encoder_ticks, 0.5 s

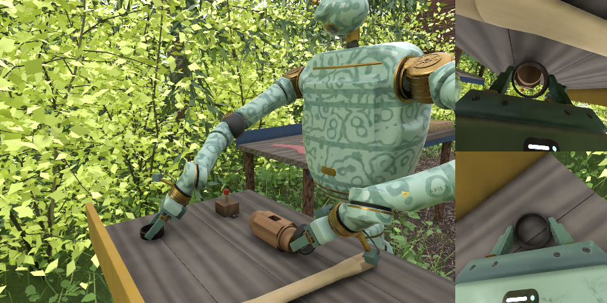R joints 70 12 -90 49 46 -67 104, 688 -179 818, 61 -26 -75, -40 -92 -1, 69. L joints 62 62 -89 103 130 -45 116, 410 182 858, 3 -74 -67, 100 3 0, 70. Torso joints 345. Base. Camera 895 684 1234, -47 -86 -22, -87 49 -4
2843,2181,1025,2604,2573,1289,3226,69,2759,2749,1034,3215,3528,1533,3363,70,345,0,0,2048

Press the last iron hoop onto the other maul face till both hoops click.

2879,2212,1080,2714,2775,1077,3296,59,2758,2749,1035,3215,3528,1533,3362,59,345,0,0,2048
